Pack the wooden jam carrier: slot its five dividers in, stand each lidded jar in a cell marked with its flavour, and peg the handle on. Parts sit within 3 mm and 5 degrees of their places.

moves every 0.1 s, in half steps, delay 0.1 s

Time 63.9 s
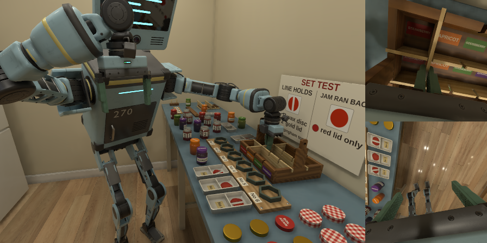C518 R462525376501600500423501436110e394506367 L601599455500600499517499401005e562543522

hold
L498504499500500500517
hold
L500504500
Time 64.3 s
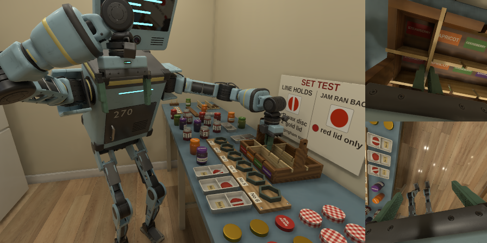C518 R462525376501600500423501436110e394506367 L601599455500600499517499401016e562543523

hold
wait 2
L500476500
L500448500
L501418498
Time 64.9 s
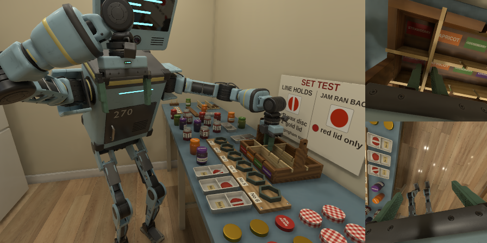C518 R462525376501600500423501436110e394506367 L601598455500600500517500401022e562542523

L498402499
L492396503
L482398513e503458514
L461420530e502470541
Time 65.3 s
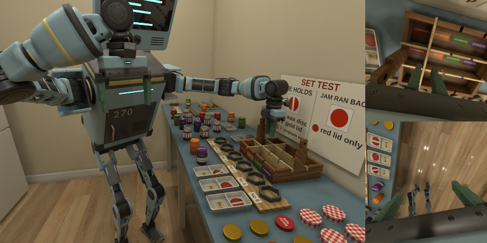C518 R462525376501600500423501436110e394506367 L600578455500600499517499401022e563535523

L439446549e500482568
L424480559
L422512560
L435548548
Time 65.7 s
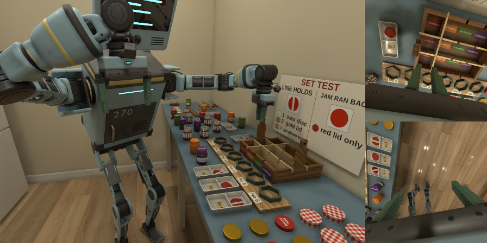C518 R462526376501600500423501436110e394506367 L588565464501600499517499401022e563531536

L453574534
L476574519
L491556507
L497530501
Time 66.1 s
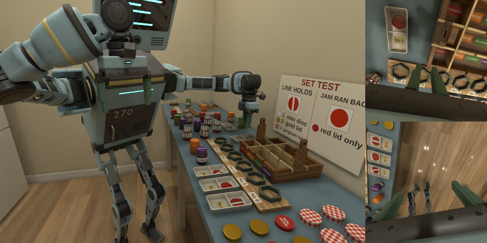C518 R462525376501600500423501436110e394506367 L578578472500600499517499401022e561535547

hold
hold
B499501500
B494504504
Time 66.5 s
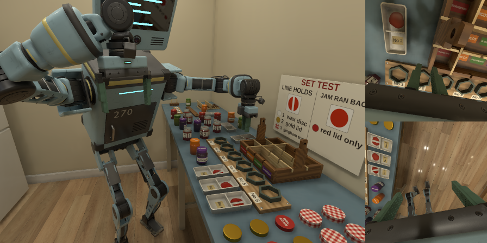C518 R462525376501600500423501436110e394506367 L578582472500600499517499401022e561536548

B485510510
L500500504500500500500 B474517516
B464524522
B457529526
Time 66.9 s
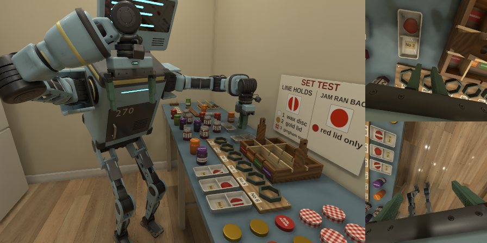C518 R465526386501600501426501433110e397506373 L578582487500600500520500402022e559536559

B454531529
B453531529
B455530529
B459527526
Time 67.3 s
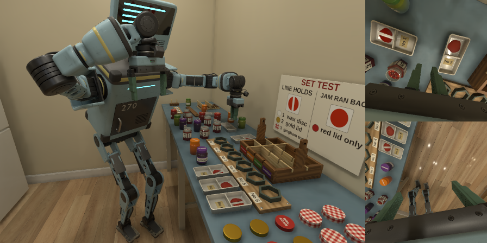C518 R472525415501600500432501427110e405506395 L575582525500600500528500404022e550536593

B467523521
B476516515
B487509508
hold
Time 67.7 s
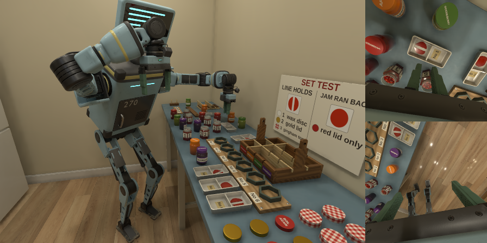C518 R475525435501600500436500423110e409506412 L572582550500600499534499406022e542536619

hold
hold
hold
hold
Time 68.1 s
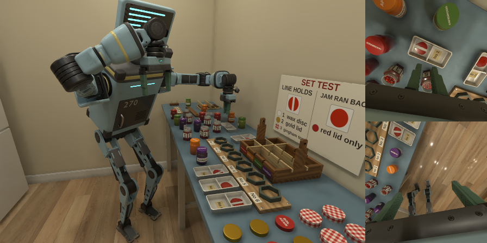C518 R475526434501600500436501423110e410506413 L572582549500600500534500406022e542536621

hold
hold
L498498523500494500504
L495496552500486500500
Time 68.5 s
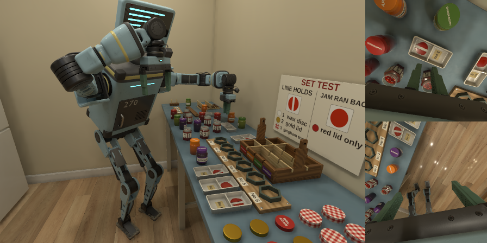C518 R475525434501600500436501423110e410506413 L572582550500600500534500406022e541536621

L493494581500478500500
L491494597500472500500
L492492606500468500500
L492492606500470500500
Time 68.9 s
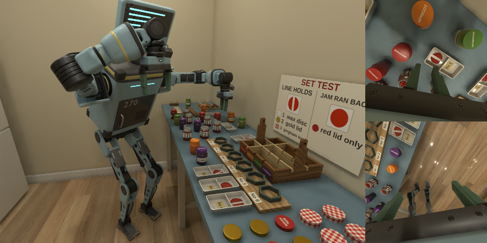C518 R475525434501600500436501423110e410506413 L570581568500600499550499414026e534533634

L490492605502470501500
L490492605502470501500
L492492606500470500500
L492492606500470500500
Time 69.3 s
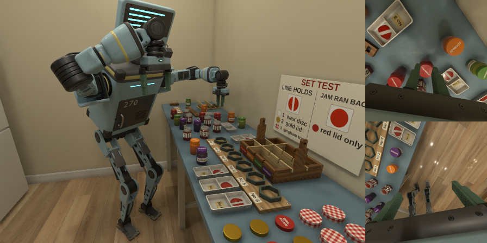C518 R475525434501600500436501423110e410506413 L569579591500600500569500427026e521526649

L492492606500468500500e435474542
L492492606500468500500e437482536
L493494604500470500500
L492492606500470500500
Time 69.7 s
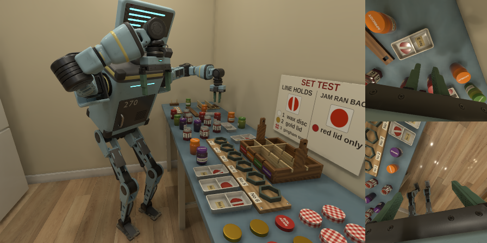C518 R475525434501600500436501423110e410506413 L568577614500600499584499445026e506520659

L490492605502470501500
L492492606502470501500
L492494606500470500500e458492514
L492492606500470500500e463496512
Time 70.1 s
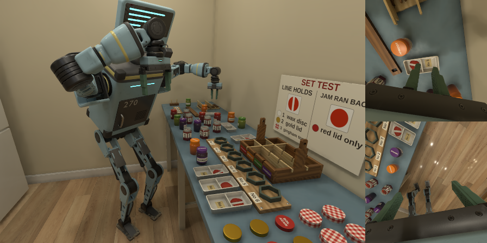C518 R475525434501600500436501423110e410506413 L566576637500600500594500466026e494516664

L492492606500470500500e471496508
L492492606502470501500e476496506
L492492606502470501500
L493492604500470500500
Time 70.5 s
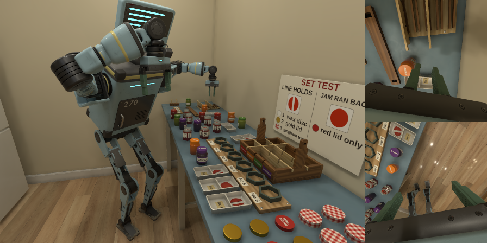C518 R475525434501600500436501423110e410506413 L565574658500600500599500485026e488515666

L492492606501468498500
L493496604503470499500
L494508590502474501500
L495522569500480500500
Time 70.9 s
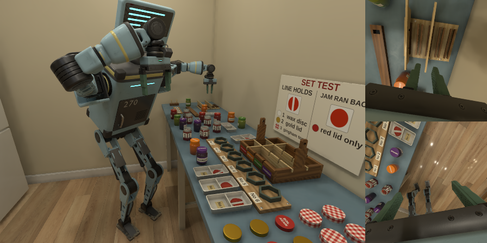C518 R475525434501600500436501423110e410506413 L563573683500600500599500511026e487515667

L498534540500488500500
L500540517
L500526504
hold
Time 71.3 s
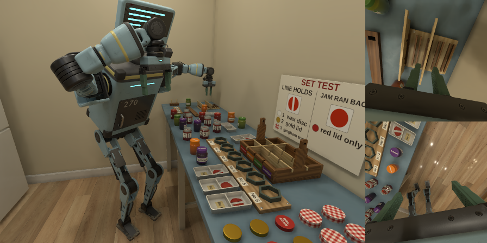C518 R475525434501600500436501423110e410506413 L562580691500600499598501518026e489517666

hold
L501500498
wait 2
L501500498
hold
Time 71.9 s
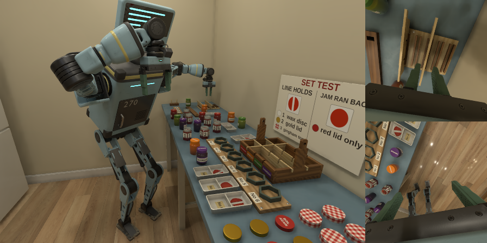C518 R475525434501600500436501423110e410506413 L562581691500600500598500518026e489517666

hold
hold
L500520500
L499540502
L500558504501500498500
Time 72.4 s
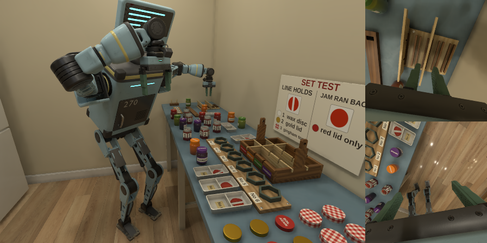C518 R475525434501600500436501423110e410506413 L562582691500600500598500518026e490518666

L500566506
L499558504
L499546502
L500538500e503518499
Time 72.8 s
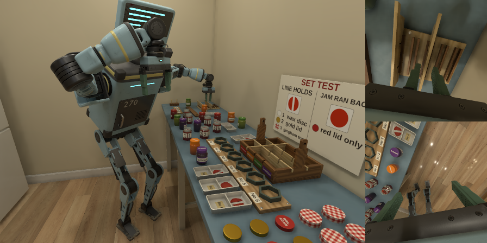C518 R475525434501600500436501423110e410506413 L562594691500600500598500518026e491521666

L500530500
L500518500
hold
hold
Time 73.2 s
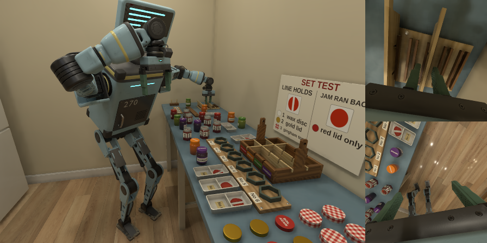C518 R475525434501600500436501423110e410506413 L563601691500600500598500518026e492524666

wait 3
L497498501
hold
L499500502
hold
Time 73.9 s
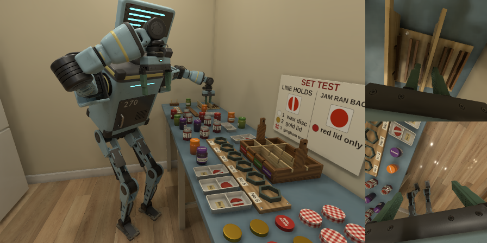C518 R475525434501600500436501423110e410506413 L562601692501600500598499518026e492524666

hold
L500500500500500500474
hold
hold
hold
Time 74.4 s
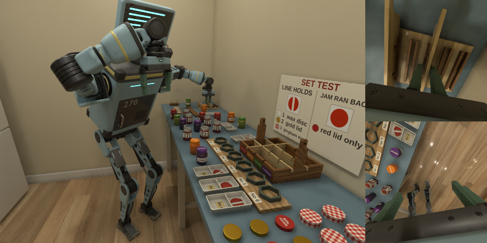C518 R475525434501600500436501423110e410506413 L562601692501600500598499518011e492524666

hold
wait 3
L500476500
L501452498
L502430490500502500500
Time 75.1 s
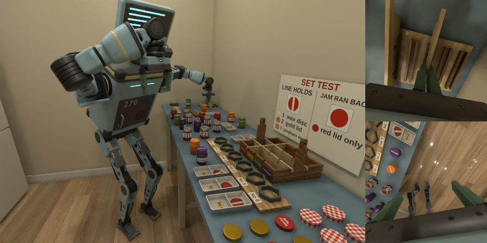C518 R475525434501600500436501423110e410506413 L562599692501600500598499518005e492523666

L504422474500506500500
L507438447500514500500
L513462420499520502500
L516480406499522502500e498494499
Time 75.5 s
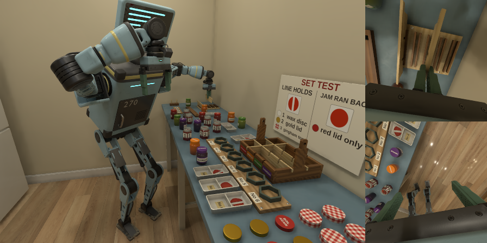C518 R475525434501600500436501423110e410506413 L563585686501600500599499513005e488518667

L517488399500524500500e503498499
L517490399500524500500e510500497
L517490399497524501500
L517490399497526501500
